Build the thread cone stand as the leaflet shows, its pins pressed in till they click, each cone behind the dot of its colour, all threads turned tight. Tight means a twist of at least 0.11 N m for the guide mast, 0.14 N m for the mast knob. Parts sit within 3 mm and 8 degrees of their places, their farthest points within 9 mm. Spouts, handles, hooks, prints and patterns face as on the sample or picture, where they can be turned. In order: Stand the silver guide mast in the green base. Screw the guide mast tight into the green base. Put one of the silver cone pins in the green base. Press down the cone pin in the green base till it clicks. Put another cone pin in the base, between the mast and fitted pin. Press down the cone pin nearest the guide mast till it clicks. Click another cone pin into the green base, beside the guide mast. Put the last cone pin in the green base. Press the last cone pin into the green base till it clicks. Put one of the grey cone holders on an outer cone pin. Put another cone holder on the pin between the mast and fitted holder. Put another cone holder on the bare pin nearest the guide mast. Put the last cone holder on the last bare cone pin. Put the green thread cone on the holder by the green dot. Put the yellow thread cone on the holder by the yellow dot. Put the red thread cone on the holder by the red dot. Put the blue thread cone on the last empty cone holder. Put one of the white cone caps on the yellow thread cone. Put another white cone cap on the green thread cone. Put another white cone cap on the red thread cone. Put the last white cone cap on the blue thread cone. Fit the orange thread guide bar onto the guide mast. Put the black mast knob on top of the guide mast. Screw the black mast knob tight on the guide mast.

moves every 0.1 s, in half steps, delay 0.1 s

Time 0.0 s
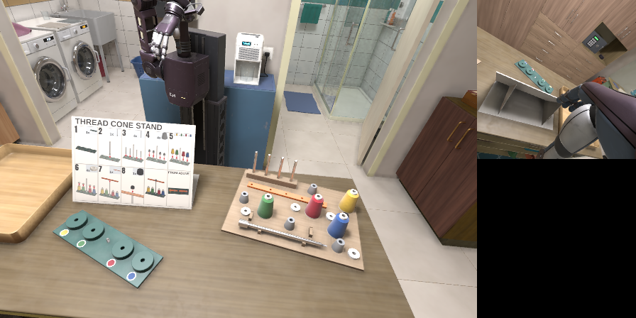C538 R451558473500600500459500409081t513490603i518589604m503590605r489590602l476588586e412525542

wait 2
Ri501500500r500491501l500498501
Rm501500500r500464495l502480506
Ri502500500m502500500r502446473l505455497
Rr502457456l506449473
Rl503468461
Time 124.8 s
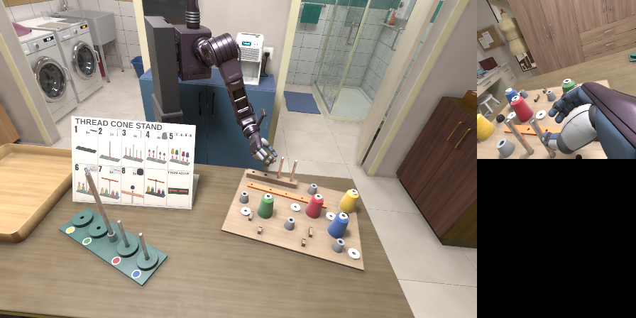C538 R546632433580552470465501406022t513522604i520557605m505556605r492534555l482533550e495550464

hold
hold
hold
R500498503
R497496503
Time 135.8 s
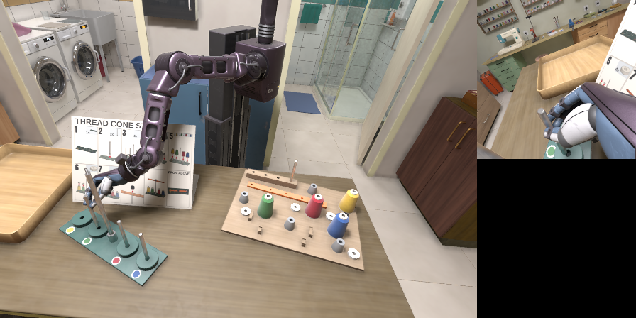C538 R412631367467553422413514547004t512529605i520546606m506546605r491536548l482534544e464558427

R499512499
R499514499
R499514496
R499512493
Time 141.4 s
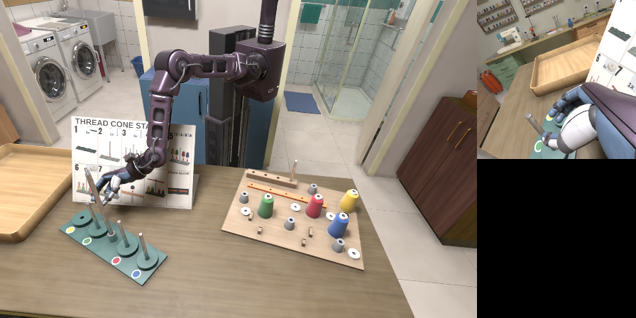C538 R415634373468553421412513545022t513522605i519557605m505557605r492534555l482533550e463556428

R585488473503472500500e490462525
R595486472503470503500e490464525
R595486472503468503500e493470519
R591490476503468503500e495472518
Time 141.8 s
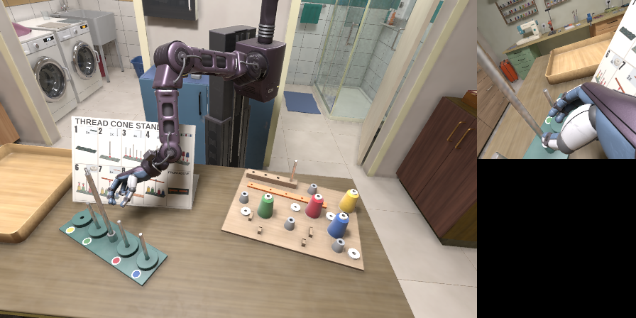C538 R432630369482555418405512529022t512522605i519557605m505557605r492534555l482533550e463552430

R579492478501472501500e493478517
R551496485500482500500
hold
hold
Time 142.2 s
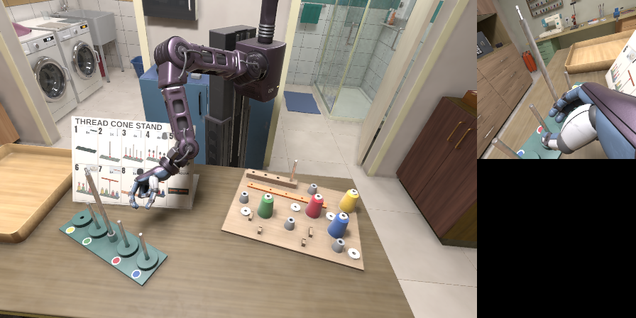C538 R448628366497555417401510511022t512522605i519557605m505557605r492534555l482533550e463550430

hold
hold
B499500501
B495498509
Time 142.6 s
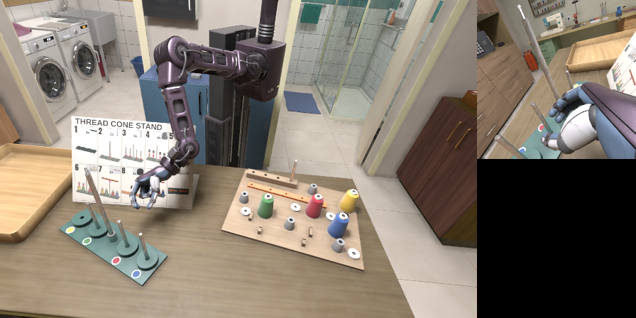C538 R448628366498555417401511510022t512522605i519557605m505557605r492534555l482533550e463550430

B487496523
B477492540
B469489554
B463487564
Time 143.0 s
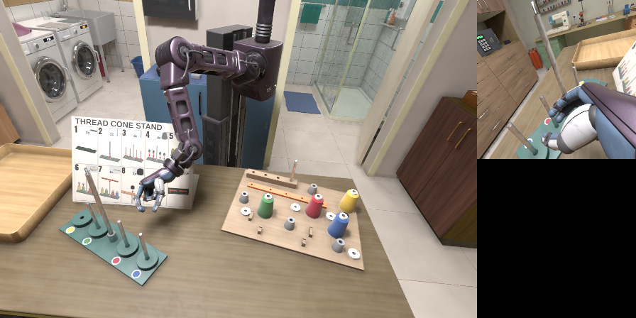C538 R454628362503555417401511504022t512522605i519557605m505557605r492534555l482533550e464550428

B460486569
B460485570
B464485566
B469486560
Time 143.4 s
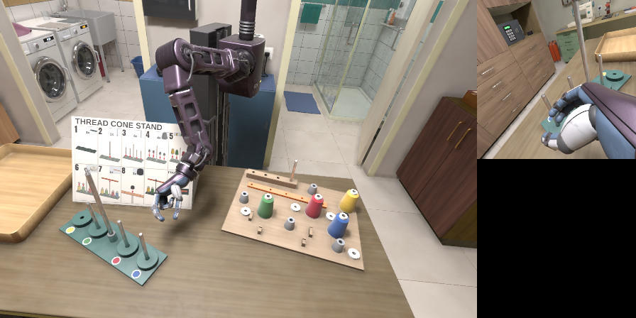C538 R470627357519555419402510484022t512522605i519557605m505557605r492534555l482533550e467550422

B475489546
B483494530
B491498513
B494501509
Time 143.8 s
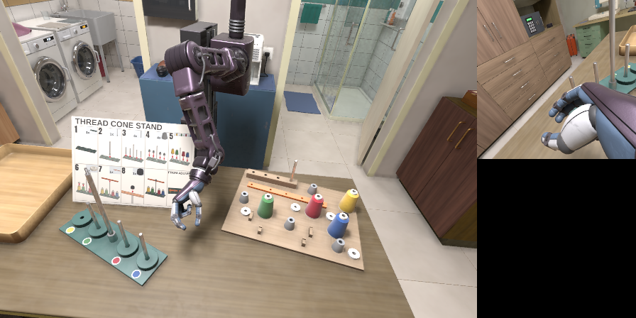C538 R482628351531555423405511470022t512522605i519557605m505557605r492534555l482533550e471551417

B488502520
B479503537
B470503551
R492506494 B463502562
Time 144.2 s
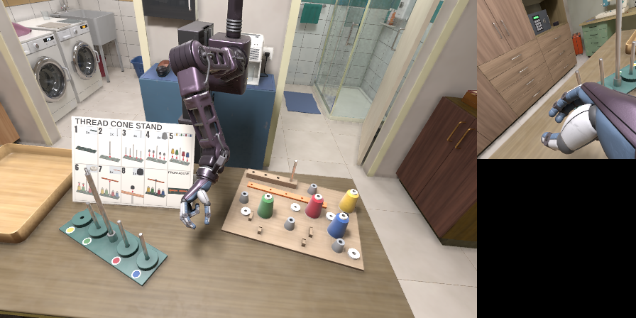C538 R490628353535555425407510464022t512522605i519557605m505557605r492534555l482533550e473551417

B460502568
B459502571
B460502568
B465501560
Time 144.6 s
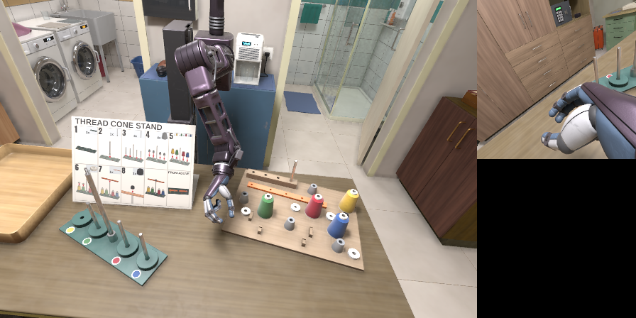C538 R507628360550555433416511447022t512522605i519557605m505557605r492534555l482533550e479551419

B471501550
B480501536
B489500519
hold
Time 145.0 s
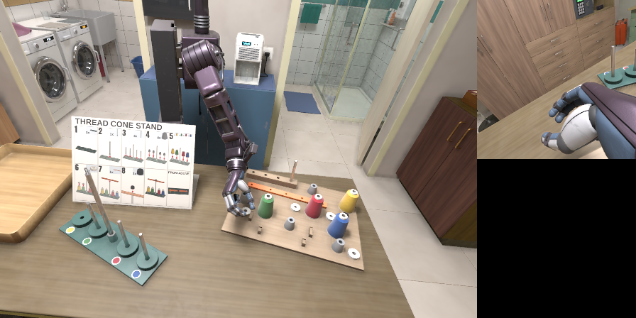C538 R520628367559555441425511435022t512522605i519557605m505557605r492534555l482533550e483551422

hold
R496504496500500500500
hold
hold
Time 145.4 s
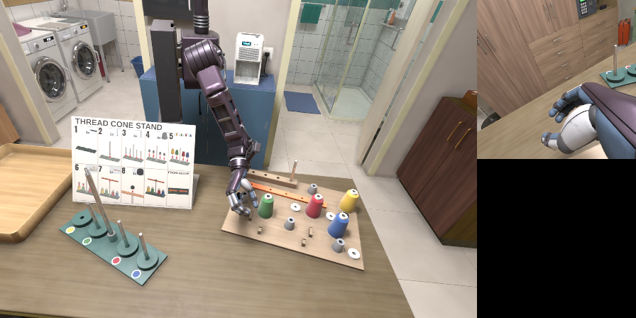C538 R522628368560555442426510434022t512522605i519557605m505557605r492534555l482533550e483550422

hold
hold
hold
R507502507499488499500
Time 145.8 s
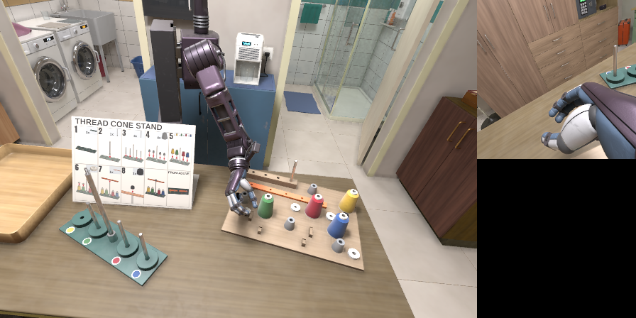C538 R521628367559555442426510434022t512522605i519557605m505557605r492534555l482533550e483550422

R516500524497476500500
R524500543496468498500
R532504554496464498500
R539506562496460498500
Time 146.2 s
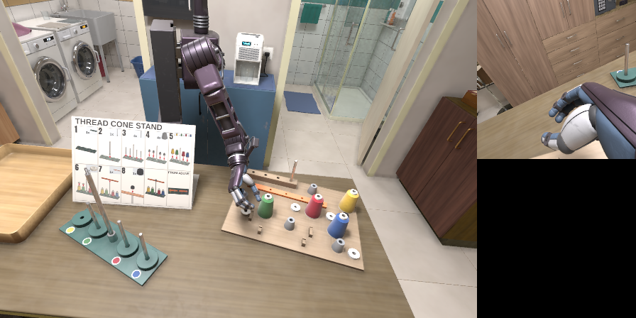C538 R526627374569554451438509422022t512522605i519557605m505557605r492534555l482533550e482549422

R542508562496460498500e483488505
R540510561496460496500
R538510558496460496500
R536510556496460496500
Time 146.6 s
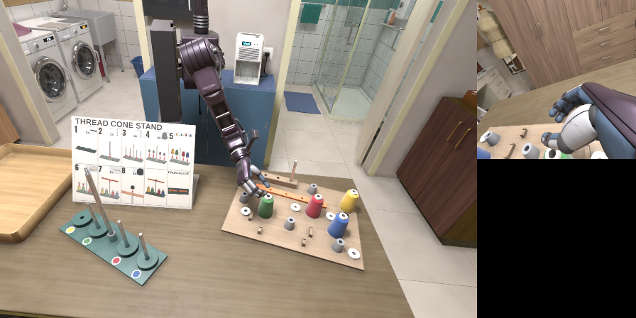C538 R534628389581551471462507408022t512522605i519557605m505557605r492534555l482533550e481549422

R538510555496458496500
R535512552498460494500
R534512547498460494500
R534512545498460494500
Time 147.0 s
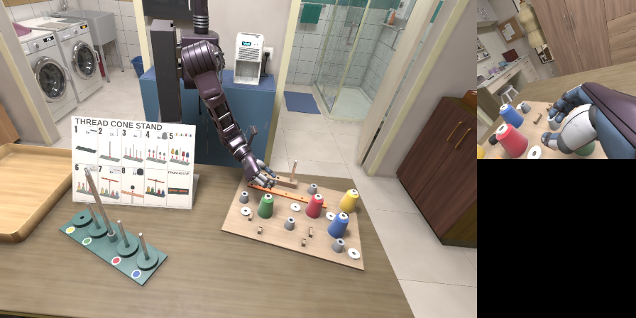C538 R543629401587548493490505401022t512522605i519557605m505557605r492534555l482533550e482551422

R531512542498460494500
R530512537499460493500e493504498
R529512533499460493500
R528514529499460493500
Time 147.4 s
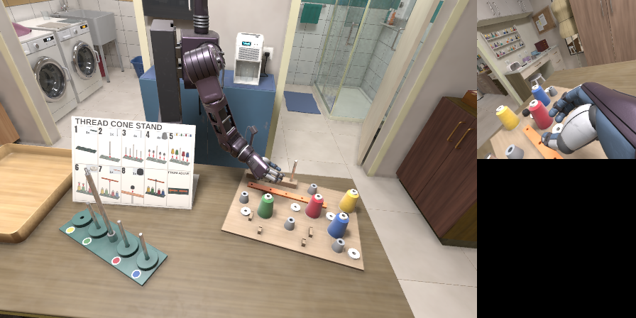C538 R550631411588545517518503402022t512522605i519557605m505557605r492534555l482533550e483554421

R527516527499460493500
R527518524501460492500
R527520519502460493500
R527522516502464493500
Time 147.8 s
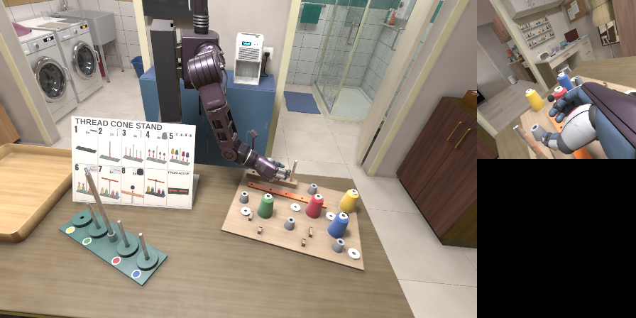C538 R555633418582540541545501411022t512522605i519557605m505557605r492534555l482533550e485558420

R528522513503472495500
R517516507502484496500
hold
hold
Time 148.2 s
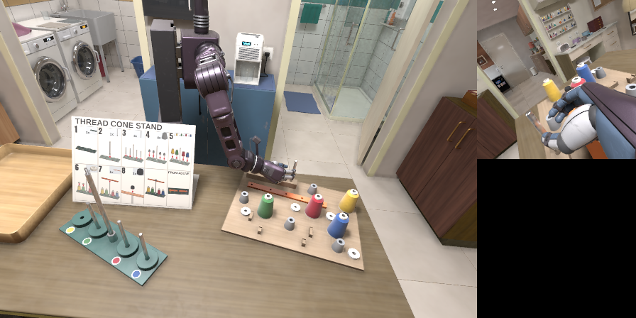C538 R560636422574537555560500420022t512522605i519557605m505557605r492534555l482533550e490564420

R499504493
hold
R506510498
R515516505
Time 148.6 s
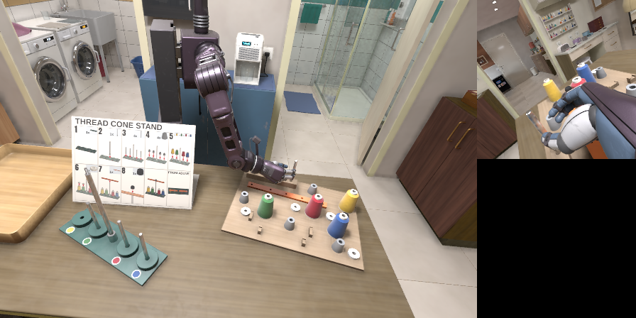C538 R560636422574538555559500420022t512522605i519557605m505557605r492534555l482533550e490564420

R522520510
R522520510
R517516507
hold
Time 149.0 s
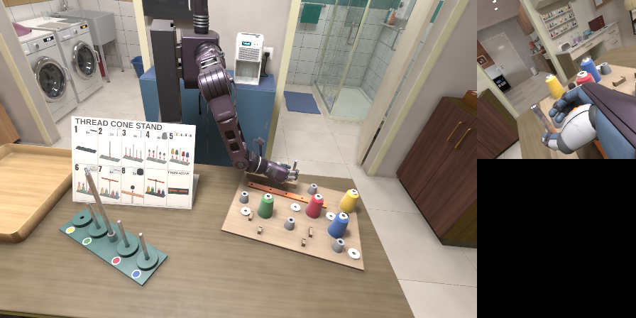C538 R564639425574537555560500420022t512522605i519557605m505557605r492534555l482533550e492567420

hold
hold
Rt500505500i500496500m500495500
hold
Rt500505500m500495500
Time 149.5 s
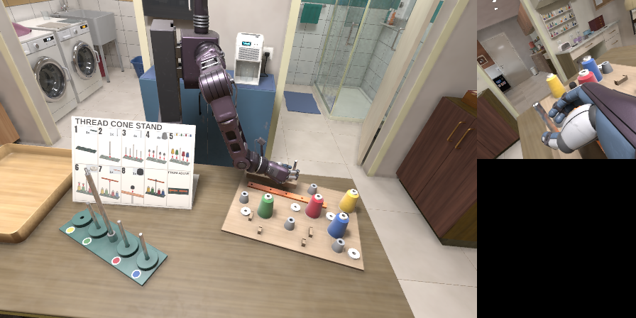C538 R565639426575538555559500420018t513524605i519555605m505554605r492534555l482533550e493567420

Rt500505500i500496500m500495500
Rt500504500m500495500
Rt500505500i500496500m500495500
Rt500503500i500496500
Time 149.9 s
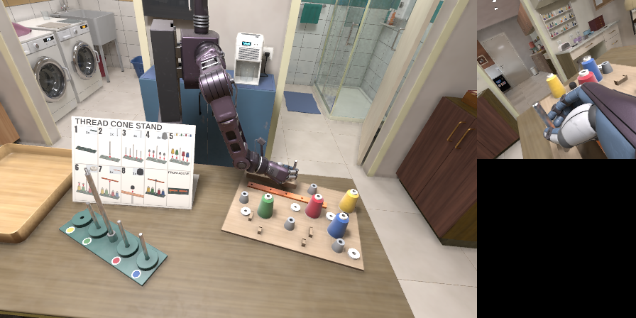C538 R565639426575538555559500420008t513529605i519551605m505549606r492534555l482533550e493567420

Rt500500499i500496500m500500499
Rt500504499i500500499m500498499
Rt501509497i500499499m500496498r500500499l500500499
Rt501511497i500499499m500495498r500500497l500500498
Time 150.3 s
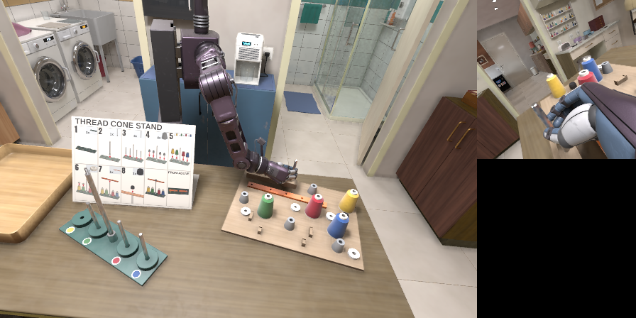C538 R565639426575538555559500420007t513529605i520549605m505548605r492534555l482533550e493567420

Ri499497499
Rt500508498i499496499l501500498
Rr500500498l501501498
Rr500500498
hold
Rt501508497r500500498l500500498
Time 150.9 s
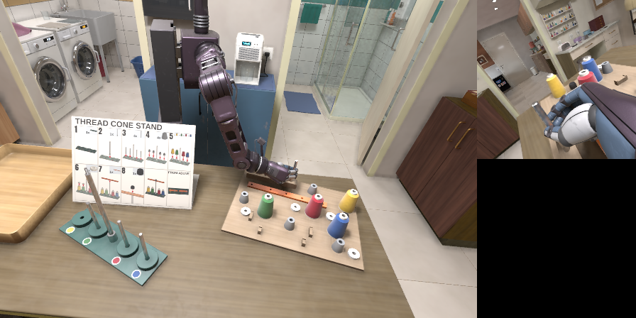C538 R565639426575538555559500420005t513531605i520549605m506548605r492534551l482534546e493567420

hold
hold
R496506493
Rt501508498m499495498r500501499l500501499
R496506493
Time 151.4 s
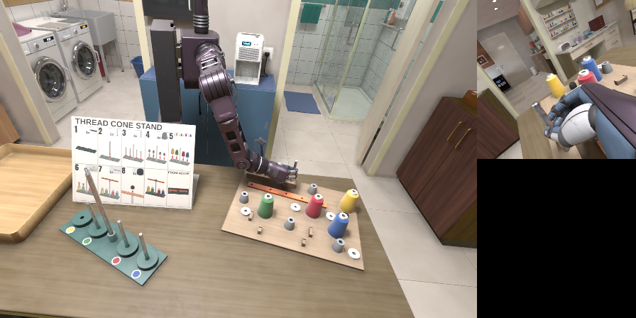C538 R565639426575538555559500420005t513531604i520549605m506548605r492534550l482534545e493567420

hold
hold
R498488494r500501499
R498470494
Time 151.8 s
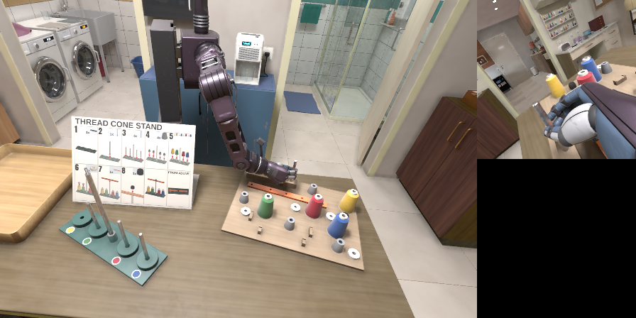C538 R564639425575537555559500420005t513531605i520549605m505548605r492534549l482535544e493567420

R499456496
R500454494
R499470493
R499490493
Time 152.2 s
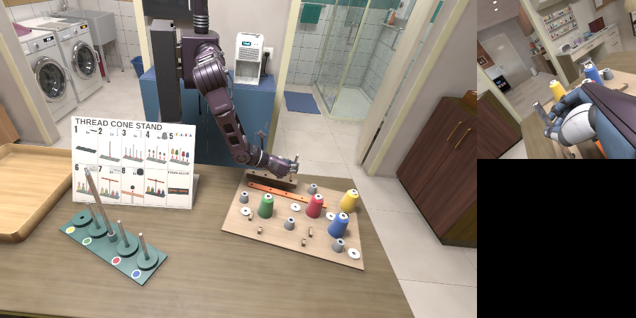C538 R564631426575538555559500419005t513531605i520549605m505547605r492535548l482535544e488561420

hold
hold
R492490485500498500500
R487474477499496499500
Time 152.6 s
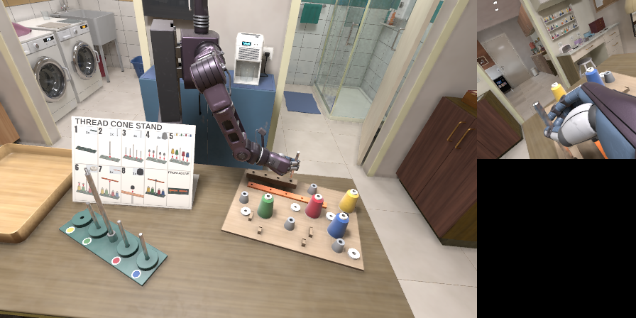C538 R564629426574538555559500420005t513531605i520549605m505547605r492535548l482535544e487560420

R478458463499494499500
R473452452499494499500e452446513
R472460442
R474472440499500499500
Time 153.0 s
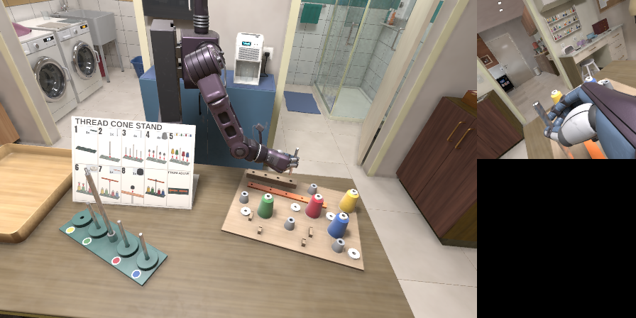C538 R560621420573538557562499422005t513531605i520549605m505547605r492535548l482535544e483554421

R484486458
R494498478
hold
hold
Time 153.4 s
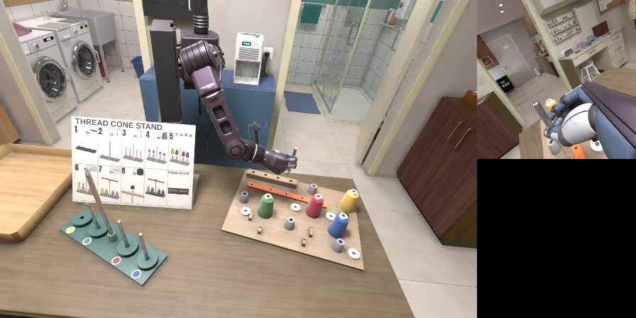C538 R557617413573538557562498422005t513531605i520549605m505547605r492535548l482535544e481551422

hold
B497500496
B486502485
B472504469
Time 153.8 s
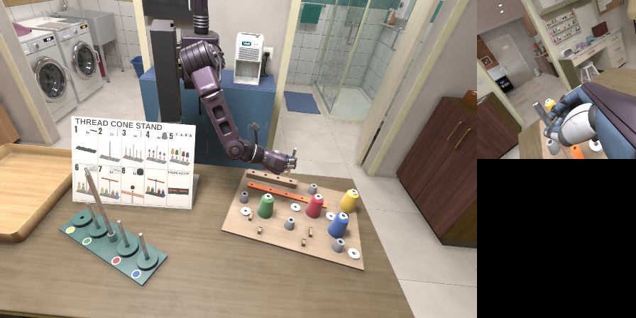C538 R556617412573538557562498421005t513531605i520549605m505547605r492535548l482535544e480551421

B458506454
B450508444
B446509442
B448510443
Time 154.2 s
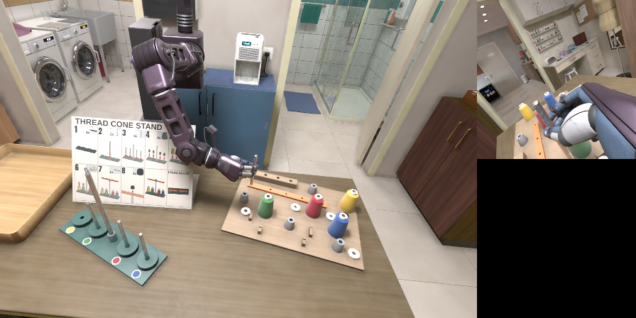C538 R517617398580538546550498413005t513531605i520549605m505547605r492535548l482535544e450552418

Rt500508498 B453509449
R503504495 B463507459
B477504475
B490501489
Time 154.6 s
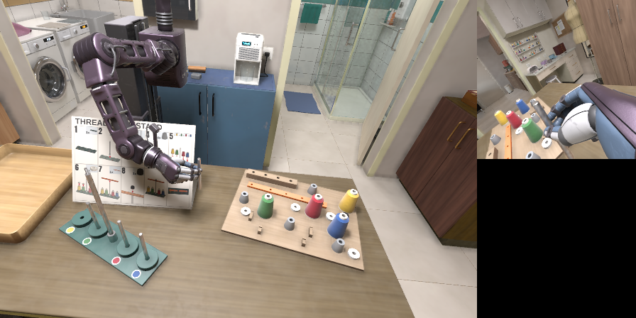C538 R479617391586538534537498407005t513531605i520549605m505547605r492535548l482535544e413552420

B491499490
B480496479
B465495463
B453494451
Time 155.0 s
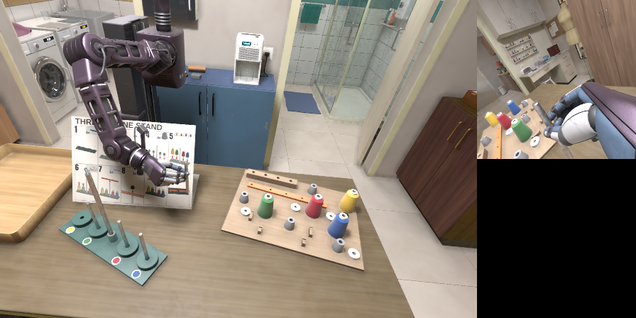C538 R469618388587539530533499405005t513531605i520549605m505547605r492535548l482535544e402552421

B447493445
B445493444
B449494448
B457495455
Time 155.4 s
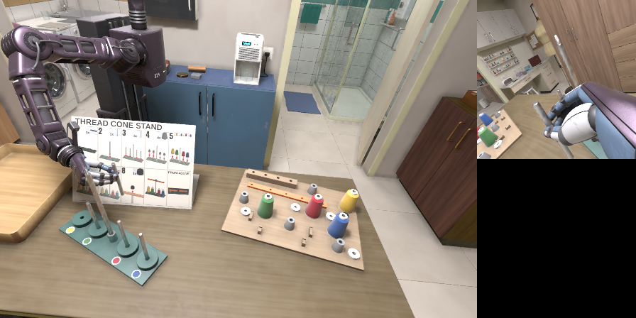C538 R419617382591538515517498401005t513531605i520549605m505547605r492535548l482535544e363552425

B469496467
B483497482
hold
hold
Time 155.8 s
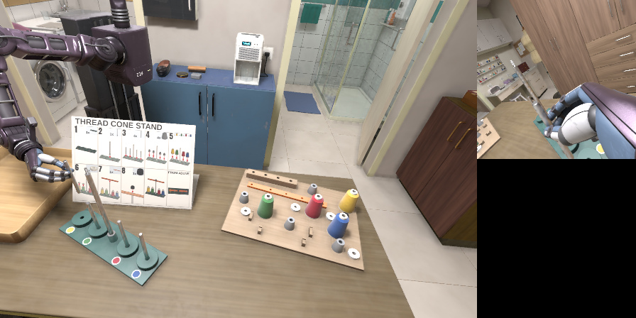C538 R392617382593537507508498400005t513531605i520549605m505547605r492535548l482535544e337552431

hold
R499502496
hold
R490504495
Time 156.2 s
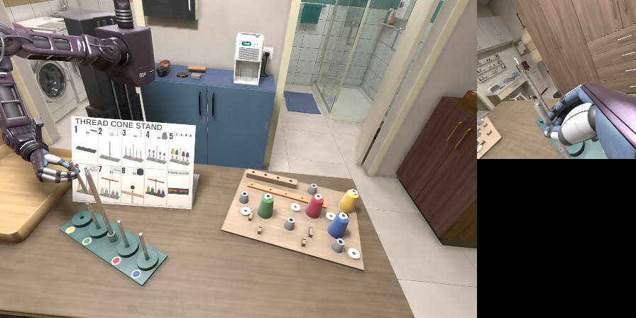C538 R397617382592538507509498400005t513531605i520549605m505547605r492535548l482535544e338551431

hold
hold
hold
R497498487500502500500
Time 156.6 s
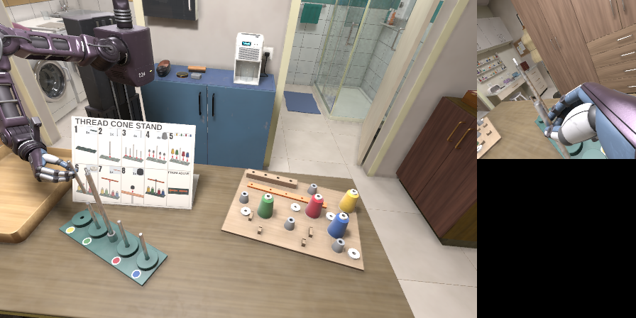C538 R396617382592538507509498400005t513531605i520549605m505547605r492535548l482535544e338551431

R491496478500504500500
R491508468499506501500
R489526464499508501500
R491552465
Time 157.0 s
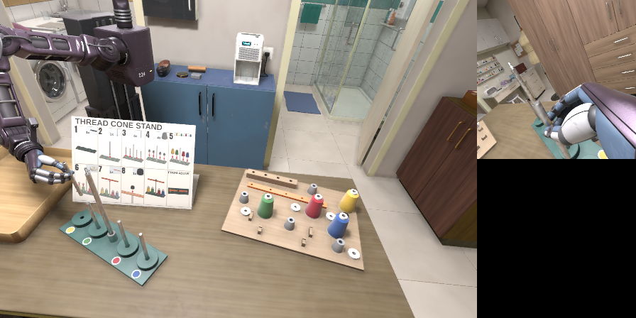C538 R394617378592538504506497400005t513531605i520549605m505547605r492535548l482535544e338552430

R493570471500504500500
R496574480
R497564487
R498540491500502500500
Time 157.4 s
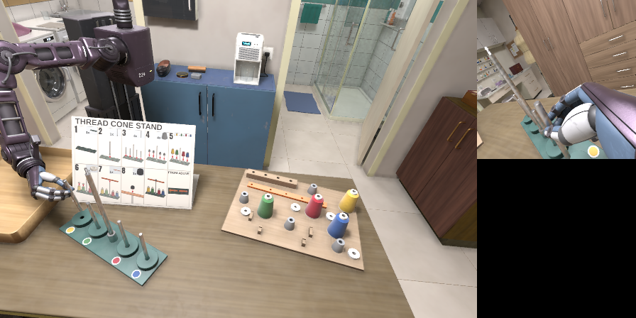C538 R393630374592538502504497400005t513531605i520549605m505547605r492535548l482535544e342561426

hold
hold
R499506496
hold
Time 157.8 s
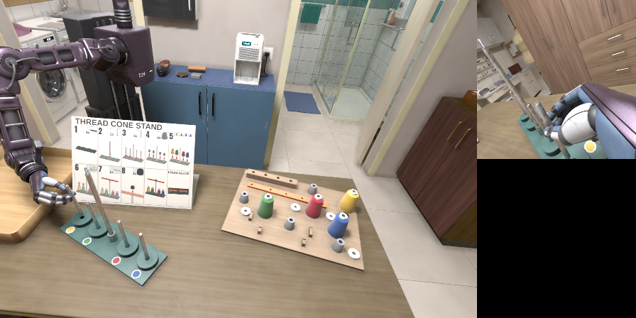C538 R393632374592538501503497400005t513531605i520549605m505547605r492535548l482535544e344564424

R499508493
R496510493
R492514494
R492516494
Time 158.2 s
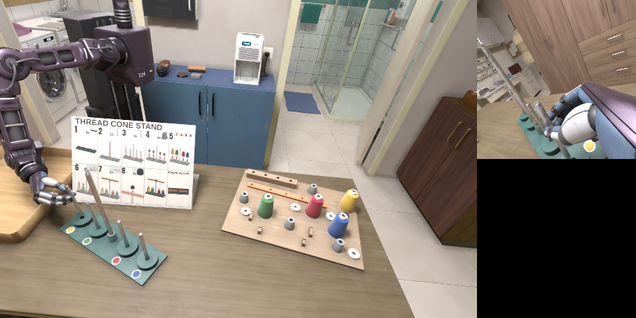C538 R393633374592538501503497400005t513531605i520549605m505547605r492535548l482535544e344565424

R493516493t499508497
R496518493
R498518494
R500516494
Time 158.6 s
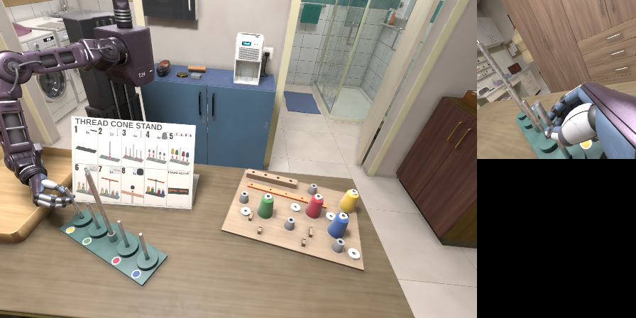C538 R392635374592538501503497400005t512531605i520549605m505547605r492535548l482535544e345566423

R505514493
R506514492
R506512492
hold
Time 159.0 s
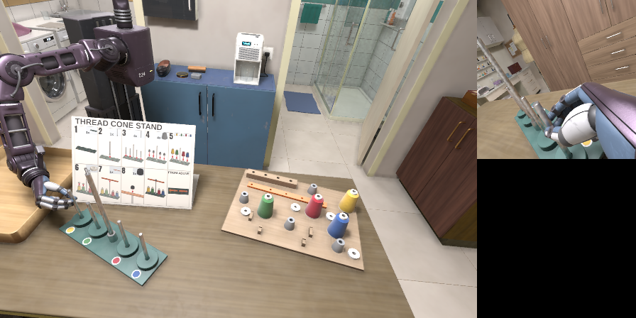C538 R393637374592538501503497400005t512531605i520549605m505547605r492535548l482535544e346568423

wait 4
R502506493
hold
hold
R499506493t501508498
